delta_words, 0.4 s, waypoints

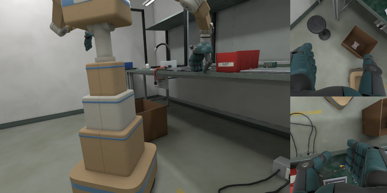R 402 72 1127, -9 99 12, -35 -14 92, 51, tips 0 -41 180, 43 37 183, 14 37 183, -14 37 183, -43 37 183. L -510 -205 1700, 13 90 42, 95 0 -30, 156, tips 0 97 180, 43 -93 183, 14 -93 183, -14 -93 183, -43 -93 183. Camera 858, -2 22 98, 100 7 0

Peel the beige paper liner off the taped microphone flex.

R right 13 up 15 away 24 tipnear 4 ccw 5 tipright 3 close 20t500511500i500491500m500491500r500491500l500491500 L right 0 tipaway 0i500500500m500500500r500500500l500500500
